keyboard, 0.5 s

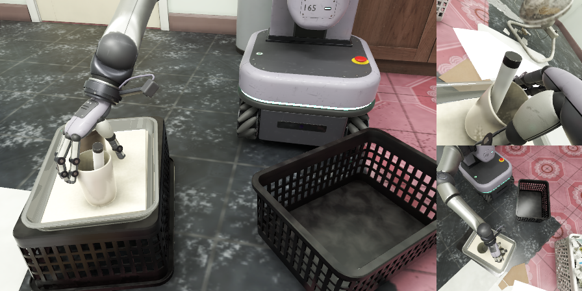R -215 384 467, 10 98 -19, -67 -7 -74, 81, tips 13 -10 103, 17 88 104, 3 89 105, -10 90 102. Camera 636, 0 59 81, 100 0 0

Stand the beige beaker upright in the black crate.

> x7 thumb 0 10 1 index 1 0 0 middle 0 -6 1 ring 0 -6 0
